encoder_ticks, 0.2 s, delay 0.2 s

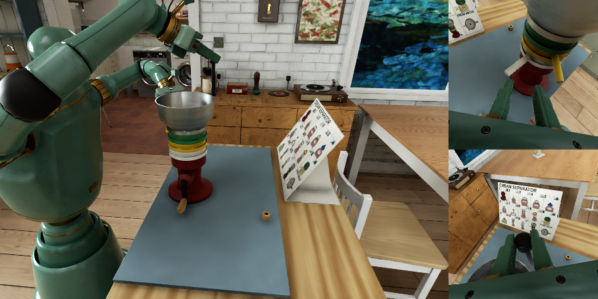R joints 136 26 -82 81 -111 75 9, 622 -38 490, 71 47 -52, 55 -83 0, 22. L joints 135 74 -108 135 -96 48 -2, 464 170 249, 49 -63 -61, -79 -61 -1, 30. Torso joints 239. Base. Camera 720 -783 593, -8 89 -45, 100 9 1
3594,2343,1115,2967,788,2902,2154,22,3588,2894,817,3586,955,2597,2030,30,239,0,0,2048

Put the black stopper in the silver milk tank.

3653,2343,1128,3144,742,2958,2334,14,3589,2894,817,3586,955,2598,2031,30,238,0,0,2048
